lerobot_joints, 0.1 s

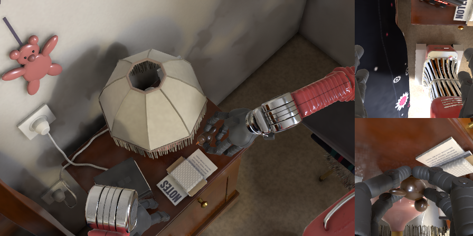R joints 97 36 -56 123 -115 84 124, 603 -45 736, 48 43 -77, -68 73 -1, 0, tips 18 -10 143, 18 6 141, -18 21 146, -18 -22 146. L joints 158 50 -98 98 -58 110 -37, 522 268 909, 0 0 -100, 0 -100 0, 126, tips 18 74 147, 18 -74 147, -18 -74 147, -18 74 147. Torso joints 90. Camera 275 285 1941, 33 -23 -91, -69 -72 -6
{"right_j1.pos": 97.0, "right_j2.pos": 36.4, "right_j3.pos": -56.3, "right_j4.pos": 122.9, "right_j5.pos": -115.1, "right_j6.pos": 84.4, "right_j7.pos": 124.2, "right_grip.pos": 0, "right_thumb_x.pos": 18.4, "right_thumb_y.pos": -10.3, "right_thumb_z.pos": 142.9, "right_index_x.pos": 18.4, "right_index_y.pos": 5.6, "right_index_z.pos": 141.0, "right_middle_x.pos": -18.4, "right_middle_y.pos": 21.0, "right_middle_z.pos": 146.3, "right_ring_x.pos": -18.4, "right_ring_y.pos": -21.8, "right_ring_z.pos": 146.3, "left_j1.pos": 158.1, "left_j2.pos": 49.5, "left_j3.pos": -97.7, "left_j4.pos": 98.3, "left_j5.pos": -58.1, "left_j6.pos": 110.2, "left_j7.pos": -37.3, "left_grip.pos": 100, "left_thumb_x.pos": 18.4, "left_thumb_y.pos": 74.0, "left_thumb_z.pos": 146.6, "left_index_x.pos": 18.4, "left_index_y.pos": -74.0, "left_index_z.pos": 146.6, "left_middle_x.pos": -18.4, "left_middle_y.pos": -74.0, "left_middle_z.pos": 146.6, "left_ring_x.pos": -18.4, "left_ring_y.pos": 74.1, "left_ring_z.pos": 146.5, "t1.pos": 89.7}

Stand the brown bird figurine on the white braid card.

{"right_j1.pos": 99.2, "right_j2.pos": 27.5, "right_j3.pos": -60.0, "right_j4.pos": 124.3, "right_j5.pos": -121.6, "right_j6.pos": 91.2, "right_j7.pos": 137.6, "right_grip.pos": 2, "right_thumb_x.pos": 18.4, "right_thumb_y.pos": -11.3, "right_thumb_z.pos": 142.9, "right_index_x.pos": 18.4, "right_index_y.pos": 7.6, "right_index_z.pos": 142.0, "right_middle_x.pos": -18.4, "right_middle_y.pos": 6.0, "right_middle_z.pos": 141.3, "right_ring_x.pos": -18.4, "right_ring_y.pos": -6.8, "right_ring_z.pos": 141.3, "left_j1.pos": 158.1, "left_j2.pos": 49.6, "left_j3.pos": -97.7, "left_j4.pos": 98.3, "left_j5.pos": -58.1, "left_j6.pos": 110.2, "left_j7.pos": -37.3, "left_grip.pos": 100, "left_thumb_x.pos": 18.4, "left_thumb_y.pos": 74.0, "left_thumb_z.pos": 146.6, "left_index_x.pos": 18.4, "left_index_y.pos": -74.0, "left_index_z.pos": 146.6, "left_middle_x.pos": -18.4, "left_middle_y.pos": -74.0, "left_middle_z.pos": 146.6, "left_ring_x.pos": -18.4, "left_ring_y.pos": 74.1, "left_ring_z.pos": 146.5, "t1.pos": 89.6}
